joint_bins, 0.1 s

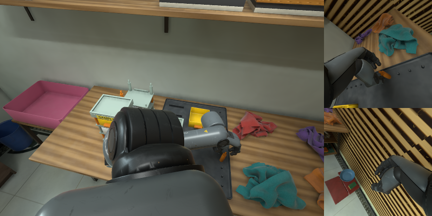R joints -29 54 46 118 76 -79 -9, 380 -562 336, 0 3 -100, 100 6 0, 28, tips 17 24 124, 25 69 125, 6 68 125, -13 41 67. L joints -24 28 5 118 34 -57 -8, 419 392 93, 1 0 -100, -99 15 -1, 34, tips 17 -22 123, 26 -72 124, 6 -72 124, -13 -41 67. Torso joints 753. Base. Head 80 45. Camera 64 80 750, 12 69 -71, 99 -17 0

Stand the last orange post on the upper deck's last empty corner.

128 128 128 128 128 128 128 73 128 128 128 128 128 128 128 128 128 128 128 128 129 127 126 123 127 132 126 35 128 126 128 128 130 128 128 130 128 128 128 128 128 128 128 128 128 128
